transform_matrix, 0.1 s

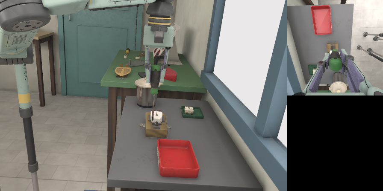R 683 81 921, 0 1 -100, -96 -29 -1, 28. Base. Camera 879 -623 1123, -29 89 -35, 94 33 6
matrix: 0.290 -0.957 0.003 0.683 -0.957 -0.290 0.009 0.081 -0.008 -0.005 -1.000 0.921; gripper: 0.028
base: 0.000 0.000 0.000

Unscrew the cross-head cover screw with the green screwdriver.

matrix: 0.265 -0.964 0.003 0.682 -0.964 -0.265 0.009 0.116 -0.008 -0.005 -1.000 0.929; gripper: 0.019
